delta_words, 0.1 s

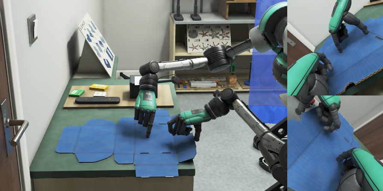R 9 668 1456, -12 99 0, 1 0 -100, 68, tips 16 -10 123, 15 102 125, 7 44 74, -10 40 66, -21 39 60. L 124 668 1368, -32 95 -1, 95 32 2, 29, tips 16 -16 108, 16 -76 107, 6 -43 74, -10 -40 66, -22 -39 60. Base. Camera 682, 0 35 94, 100 1 0

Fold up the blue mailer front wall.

R right 1 down 21 away 4 tipaway 2 tipright 1 close 15t502502500i502489503m500500500r500500500l500500500 L left 16 up 21 away 1 tipright 4 close 2t500499498i500500500m500500500r500500500l500500500 B500500500
